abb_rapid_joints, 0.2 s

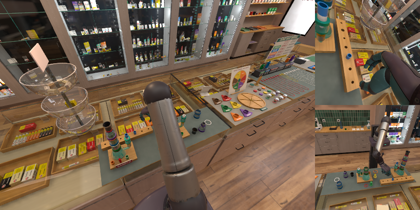R joints 5 53 -19 83 -111 -52 67, 625 -65 156, 1 0 -100, 65 76 0, 36, tips 15 21 124, 23 72 125, 6 72 125, -10 40 66, -21 39 60. Torso joints 932. Base. Camera 20 119 865, 68 -31 -67, -41 -91 0
MoveAbsJ [5.3,52.8,-19.1,82.9,-110.5,-52.4,66.5], vmax, fine, tool0;
g_MoveTo 36.3;
Set_thumb [15.4,21.2,124.5];
Set_index [23.4,72.4,125.4];
Set_middle [6.1,72.5,125.1];
Set_ring [-9.7,40.3,65.6];
Set_little [-21.2,39.4,59.6];
Set_torso [932.2];
Set_base [0.0,0.0,0.0];

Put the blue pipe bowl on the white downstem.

MoveAbsJ [0.0,53.5,-15.4,86.4,-105.7,-43.1,67.4], vmax, fine, tool0;
g_MoveTo 36.1;
Set_thumb [15.5,21.0,124.5];
Set_index [23.4,71.6,125.3];
Set_middle [6.1,72.6,125.0];
Set_ring [-9.7,40.2,65.4];
Set_little [-21.0,39.5,59.7];
Set_base [-0.1,0.0,0.0];
